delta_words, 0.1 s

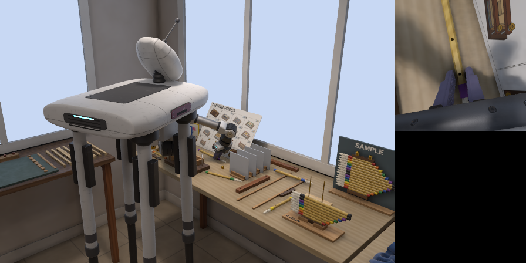R 112 868 2010, -31 87 39, 78 0 63, 20. Base. Camera 1665, 0 33 94, 100 1 0

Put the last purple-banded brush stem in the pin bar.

R right 0 close 19
